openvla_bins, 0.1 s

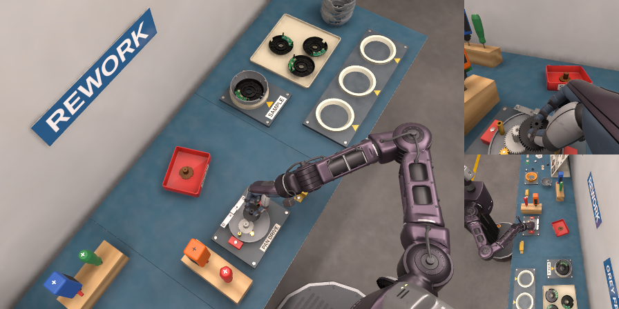R 54 156 1122, -31 80 51, -83 -49 27, 4, tips 13 26 104, 13 48 105, 6 38 54, -9 36 48, -18 34 44. Base. Camera 1177, -4 -42 -91

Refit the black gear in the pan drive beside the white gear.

128 128 128 128 128 128 1 128 128 128 128 128 128 128 128 128 128 128 128 128 128 128 128 128 128
